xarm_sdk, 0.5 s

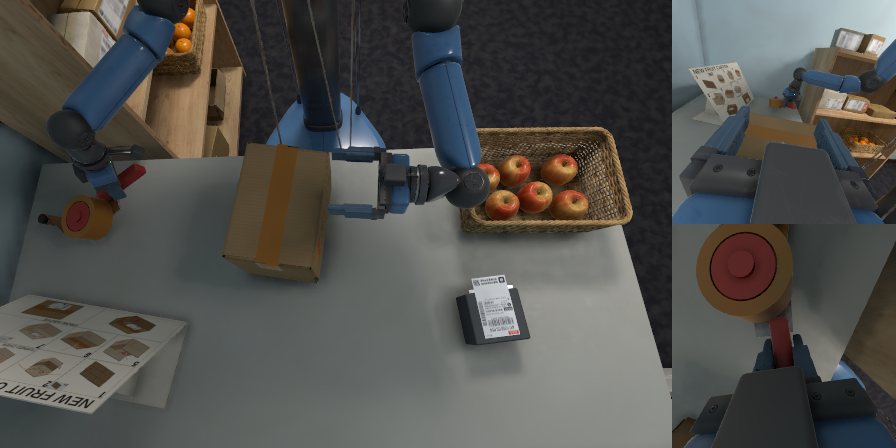R 463 -485 92, 13 -21 -97, -89 -45 -2, 26. L 566 67 319, -9 -100 0, -100 9 0, 94. Base. Camera 820 75 879, -30 -2 -95, 3 100 -3
right.set_servo_cartesian([463.4, -484.8, 91.9, -178.8, -13.9, -63.8])
right.set_gripper_position(238)
left.set_servo_cartesian([566.0, 66.6, 318.8, 37.5, -89.8, 47.6])
left.set_gripper_position(850)
base.move(0.0, 0.0, 0.0)

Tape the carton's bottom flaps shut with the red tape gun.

right.set_servo_cartesian([462.1, -486.5, 24.6, -179.8, -30.6, -63.0])
right.set_gripper_position(474)
left.set_servo_cartesian([565.4, 67.9, 318.9, 17.1, -89.8, 68.0])
base.move(0.1, 0.1, 0.0)
